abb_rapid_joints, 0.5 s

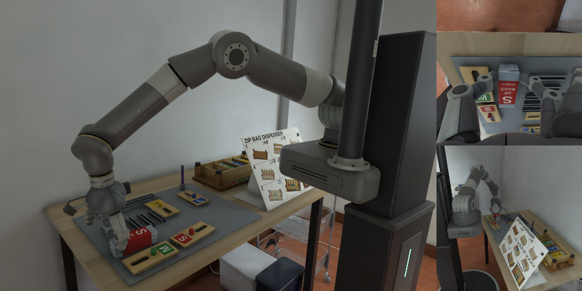R joints -77 63 -13 68 -10 65 39, 319 608 56, 5 -12 -99, 99 14 3, 42, tips 0 -34 176, 30 122 159, 0 30 178, -30 123 158. Torso joints 763. Base. Camera -404 749 493, 81 -54 -24, -55 -84 2
MoveAbsJ [-76.7,63.0,-13.4,68.1,-9.6,65.2,39.3], vmax, fine, tool0;
g_MoveTo 41.5;
Set_thumb [0.0,-34.5,175.7];
Set_index [30.3,122.3,158.8];
Set_middle [0.0,30.4,177.8];
Set_ring [-30.3,122.9,158.4];
Set_torso [763.2];
Set_base [0.0,0.0,0.0];

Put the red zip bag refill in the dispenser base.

MoveAbsJ [-76.7,60.9,-13.4,69.4,-10.3,65.8,38.0], vmax, fine, tool0;
g_MoveTo 19.3;
Set_thumb [0.0,-9.7,167.4];
Set_index [30.3,107.6,169.8];
Set_middle [0.0,-3.7,164.4];
Set_ring [-30.3,108.1,169.3];
Set_base [0.0,0.1,0.0];
